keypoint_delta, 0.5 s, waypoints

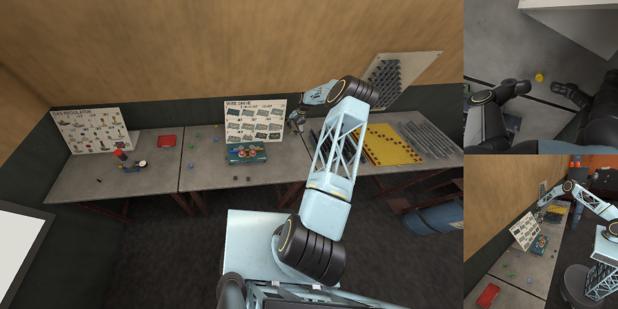R 466 885 831, -1 100 0, -42 0 91, 33, tips 0 -29 158, 30 122 160, 0 27 160, -30 122 159. Base. Camera 1770, 0 83 56, 100 0 0

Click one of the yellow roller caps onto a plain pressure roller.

R501524497494499514506499489t500506500i500503498m500492500r500502498 B500500501
